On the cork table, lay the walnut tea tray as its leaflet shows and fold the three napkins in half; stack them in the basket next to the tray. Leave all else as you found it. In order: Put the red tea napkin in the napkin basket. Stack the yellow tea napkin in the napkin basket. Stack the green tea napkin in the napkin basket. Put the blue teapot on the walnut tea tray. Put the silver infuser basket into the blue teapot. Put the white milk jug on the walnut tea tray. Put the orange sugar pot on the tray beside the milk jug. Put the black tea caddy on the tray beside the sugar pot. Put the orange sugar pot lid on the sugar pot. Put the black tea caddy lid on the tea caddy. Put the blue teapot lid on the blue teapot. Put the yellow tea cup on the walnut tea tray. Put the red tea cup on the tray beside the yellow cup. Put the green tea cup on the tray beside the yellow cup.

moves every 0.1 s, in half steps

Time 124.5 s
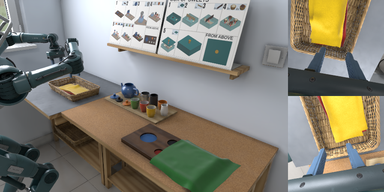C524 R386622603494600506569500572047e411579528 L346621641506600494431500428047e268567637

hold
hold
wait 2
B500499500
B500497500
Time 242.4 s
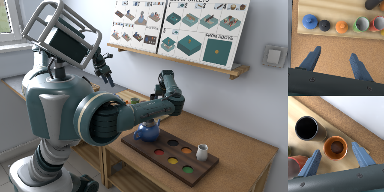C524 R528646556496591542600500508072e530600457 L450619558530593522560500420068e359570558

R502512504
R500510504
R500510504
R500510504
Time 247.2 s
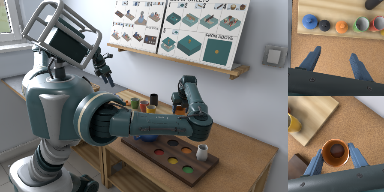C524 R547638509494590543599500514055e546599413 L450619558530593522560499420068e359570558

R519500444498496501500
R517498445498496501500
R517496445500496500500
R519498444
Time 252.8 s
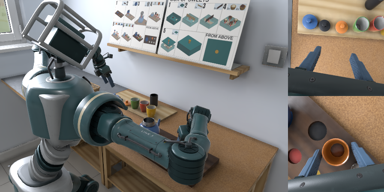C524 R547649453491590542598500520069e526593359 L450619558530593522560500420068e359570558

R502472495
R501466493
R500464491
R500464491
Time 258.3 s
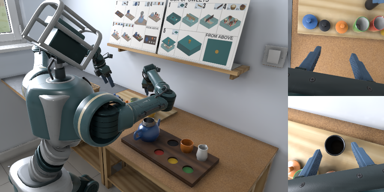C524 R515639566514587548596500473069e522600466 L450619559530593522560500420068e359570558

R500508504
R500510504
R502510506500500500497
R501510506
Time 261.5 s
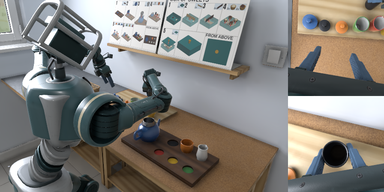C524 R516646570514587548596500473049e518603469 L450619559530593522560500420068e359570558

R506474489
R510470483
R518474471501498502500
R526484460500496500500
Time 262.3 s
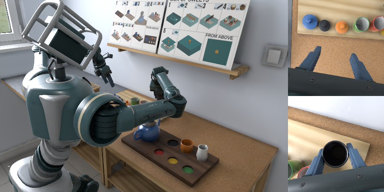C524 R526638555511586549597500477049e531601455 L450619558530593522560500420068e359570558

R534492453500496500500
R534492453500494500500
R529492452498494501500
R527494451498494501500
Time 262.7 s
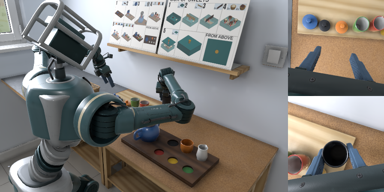C524 R533637546509586549598500481049e538601445 L450619558530593522560500420068e359570558

R522496449500490500500
R516496447500486500500
R513498444500486500500
R513498444500486500500
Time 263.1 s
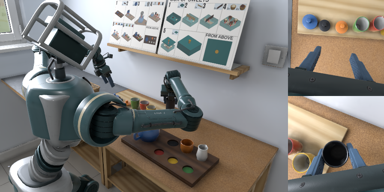C524 R537636533504586550600500491049e542602433 L450619559530593522560499420068e359570558

R513498444500486500500
R513498444498486501500
R513498444498484501500
R513498444500484500500
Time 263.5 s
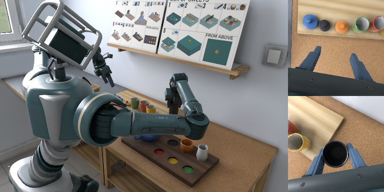C524 R541636520498586550600500503049e545603420 L450619559530593522560499420068e359570558

R513498444500486500500
R513498444500486500500
R513498444500486500500
R513498444500486500500
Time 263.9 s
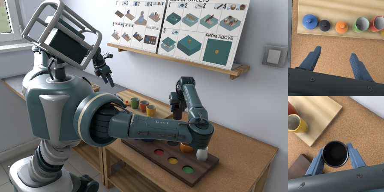C524 R544635508493586550599500514049e545603408 L450619558530593522560500420068e359570558

R513498444498486501500
R513498444498486501500e494492450
R510498443500484500500e492486447
R507498445500486500500e490490448
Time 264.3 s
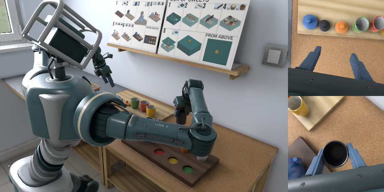C524 R546635495488586549597500525049e544601396 L450619558530593522560500420068e359570558

R497500447500490500500
R487502449
R478506449
R472506451
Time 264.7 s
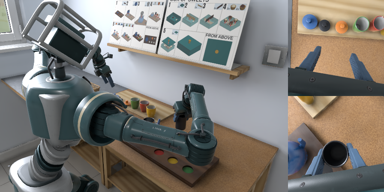C524 R543635483486586549596500528049e541600384 L450619558530593522560500420068e359570558

R470506452
R470506452
R470508452
R473512453
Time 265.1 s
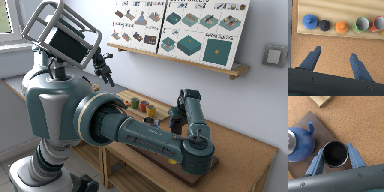C524 R537637473486586549596500527049e536598373 L450619558530593522560500420068e359570558

R478518464
R483524475
R488524483
R493518490
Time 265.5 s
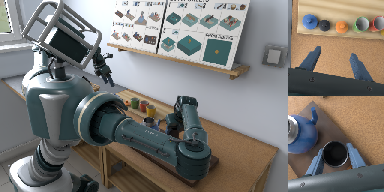C524 R533641468486586549596500528049e532596366 L450619558530593522560500420068e359570558

R498510494
hold
hold
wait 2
R501502502497498499500
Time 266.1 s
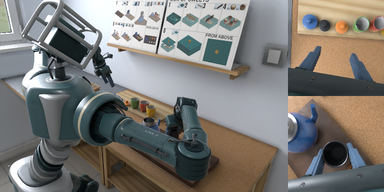C524 R533643467486586549596500528049e531596365 L450619558530593522560500420068e359570558

hold
R501502502
R500504500
R500506500
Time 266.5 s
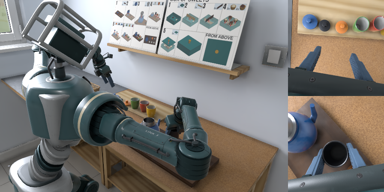C524 R533643467486587548596500528049e532596366 L450619558530593522560500420068e359570558

R500506500
R500508500
R500508500
R502508499
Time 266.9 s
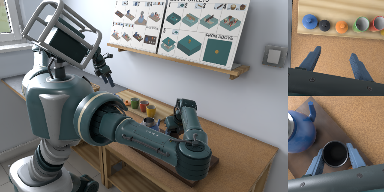C524 R533645467486587548596500528049e532597366 L450619558530593522560500420068e359570558

R502506499
R500506500
R500506500
R500508500
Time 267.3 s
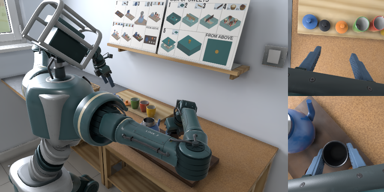C524 R533646467486587548596500528049e532597366 L450619558530593522560500420068e359570558

R500510500
R500500500
hold
hold
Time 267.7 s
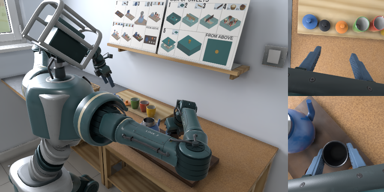C524 R533646467486587548596500528049e532597366 L450619558530593522560500420068e359570558

hold
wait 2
R500500500499500498510
R500500500499500498506
R500500500500500500500
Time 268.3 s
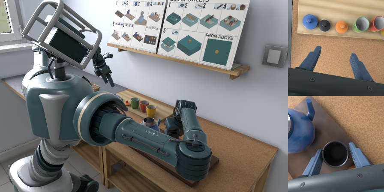C524 R533646467486587547596500528059e532597366 L450619558530593522560500420068e359570558

hold
hold
hold
hold
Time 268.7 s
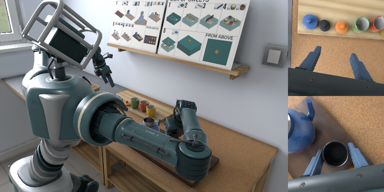C524 R533646467486587547596500528055e532597366 L450619558530593522560500420068e359570558

hold
R500500500500500500509
hold
hold
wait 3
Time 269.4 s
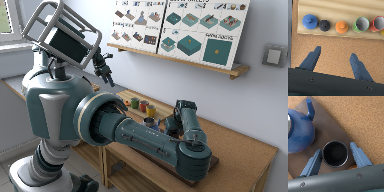C524 R533646467486587547596500528064e532597366 L450619558530593522560500420068e359570558

R500496500
R499492498
R500486496
R501478493
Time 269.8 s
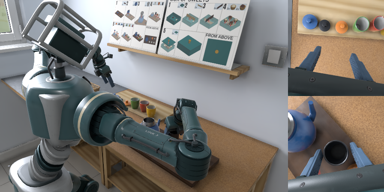C524 R533644467486587547596500528064e532596366 L450619558530593522560500420068e359570558

R503472492
R502468490
R502468490
R501470493
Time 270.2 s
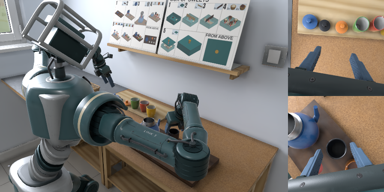C524 R534637465486587547596500528064e530595364 L450619558530593522560500420068e359570558

R501476493
R502484495
R501490497
hold
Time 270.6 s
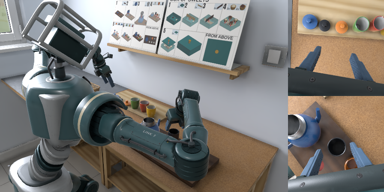C524 R534634464486587547596500528064e530594363 L450619558530593522560500420068e359570558

R500498500
hold
hold
B500498500
B500493500
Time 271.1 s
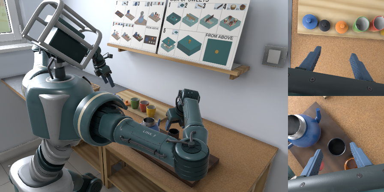C524 R534633463486587547596500528064e530594363 L450619558530593522560499420068e360570558

B500487499
B500480499
B500474498
B500470498
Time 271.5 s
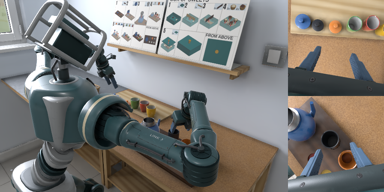C524 R540633458486587547596500528064e536594357 L457619553530593522559499419068e366570552

B500468498
B500467499
B500468499
B499472498
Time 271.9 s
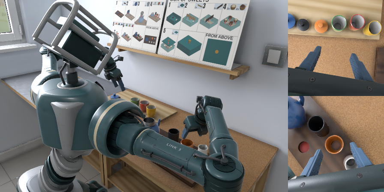C524 R551633447487587548596500528064e546594347 L468619542530593522559500419068e377570543

B499476498
B500482499
B500488500
hold
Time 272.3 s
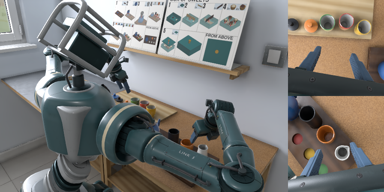C524 R557634440487587548596500527064e552594340 L475619536530593522559500419068e384570537

hold
hold
hold
hold
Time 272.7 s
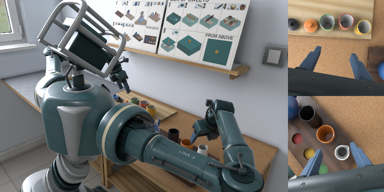C524 R557633441487587548596500527064e552594340 L474619536530593522559500419068e384570537

hold
R506492493 L498504510500498500497
R513484486 L497508519498494501500
R520476476 L495514528497490503493
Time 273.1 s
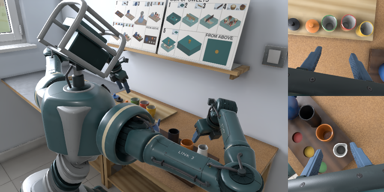C524 R559631438487587548596500527064e551594339 L474620539529593522561499421061e383570537

R528468468 L493518538497488503488
R533460462 L490520548497486503500
R538456457 L488524553495484504493
R541458454 L489524555496482506500
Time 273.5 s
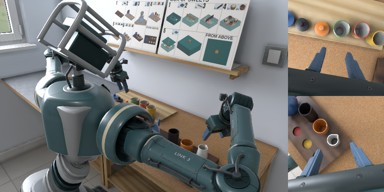C524 R566623431487587548596500527064e548591335 L472624548525594522568499427046e383573538

R542464451496504500503 L489524555496482506494
R543476449488510498500 L492526552495482504500
R544488446484516498505 L493532549497484503500
R547492443480520498500 L501538543499492503500
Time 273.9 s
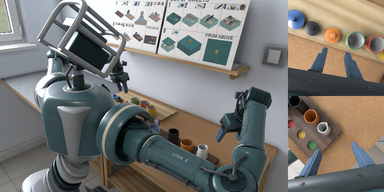C524 R576617420491590542598501520069e546590333 L469631560518596522578500437040e385575539

R547496443479520496500 L507542536500498500496e518504505
R543496449481518497500 L509542531500500500500
R537496455484516498500 L509536526
R527498467488512498500 L506530519
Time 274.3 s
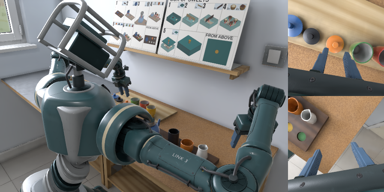C524 R586616408497595530600501506069e546591334 L471640567517596521578500438036e389577540

R518498477490508498503 L504520514
R510498487 L502510506
hold
L500500500
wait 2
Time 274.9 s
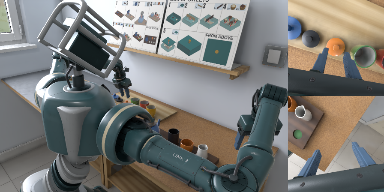C524 R588616405499597526600500503072e547591334 L472643569517596521578500437036e390578541

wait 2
L501504502
L501506502
L503510501
L503510501500500500497
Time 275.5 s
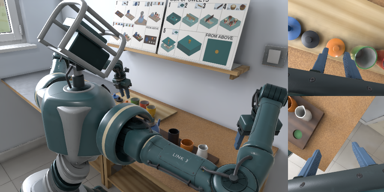C524 R588616405499597526600500503072e547591334 L472644569517596521578500437036e390578541

L501510502500500500497
L501512502
L503512503
L503510503
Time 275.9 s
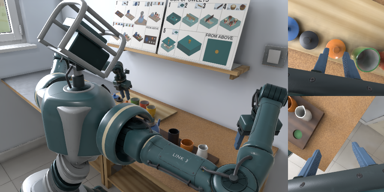C524 R588616405499597526600500503072e547591334 L472646570517596521578500438033e391579541

L503510501
L501510502
L501510502
L503512501
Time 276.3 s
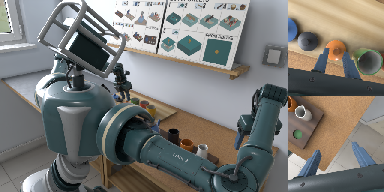C524 R588616405499597526600500503072e547591334 L473648570517596521578500437033e392580542

L503512503
L503510503
L501510502
L501508502
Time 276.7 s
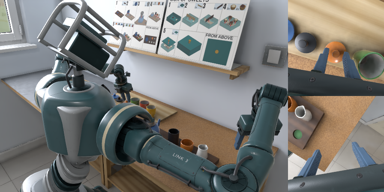C524 R588616405499597526600500503072e547591334 L473651570517596521578500437033e393580542

L501506502500498500500
hold
hold
L500500500500500500490
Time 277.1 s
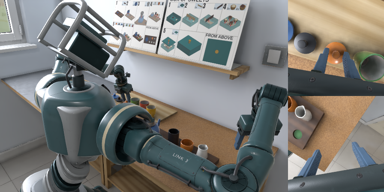C524 R588616405499597526600500503072e547591334 L473652571517596521579500438033e393581542

hold
hold
hold
L500500500500500500491
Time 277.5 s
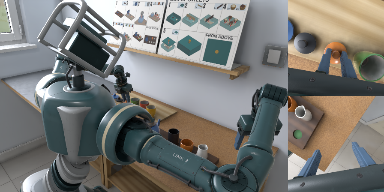C524 R588616405499597526600500503072e547591334 L473652571517596521579500438023e393581542

hold
L500500500500500500491
hold
hold
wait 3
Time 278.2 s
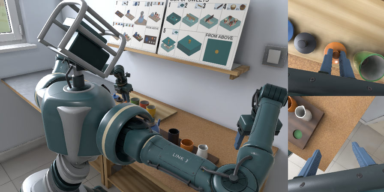C524 R588616405499597526600500503072e547591334 L473652571517596521579500438016e393581542

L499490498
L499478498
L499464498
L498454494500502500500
